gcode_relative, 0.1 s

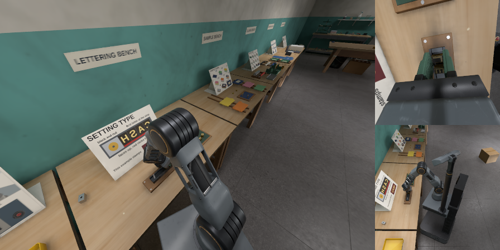R 448 57 70, 21 -44 -87, -91 -41 -1, 24. Base. Camera 17 131 732, 68 -31 -66, -42 -91 0

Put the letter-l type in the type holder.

G91 G1 X0.8 Y-1.0 Z-2.1 A0.0 B0.0 C0.0 S15.3
